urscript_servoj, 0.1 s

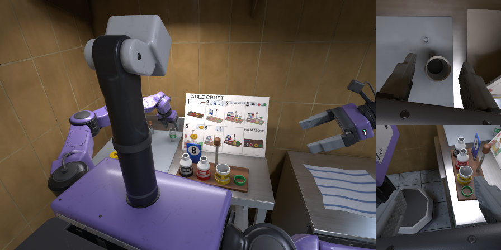R joints 126 86 86 98 112 124 -110, 378 -322 341, -7 84 -53, 98 15 11, 94. L joints 100 45 82 80 57 81 16, 678 264 99, 45 1 -89, 2 -100 0, 60. Torso joints 683. Base. Camera -185 -207 648, 80 35 -48, 38 -92 -3
servoj([2.2037, 1.5058, 1.4970, 1.7022, 1.9559, 2.1717, -1.9172]) # right
rq_move(0) # right
servoj([1.7395, 0.7855, 1.4285, 1.4046, 0.9971, 1.4147, 0.2838]) # left
rq_move(93) # left
set_torso([0.683])
set_base([0.000, 0.000, 0.0000])

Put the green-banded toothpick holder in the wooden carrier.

servoj([1.6916, 0.7758, 1.4228, 1.3894, 0.9883, 1.3580, 0.3124]) # left
set_base([0.000, 0.000, 0.0001])
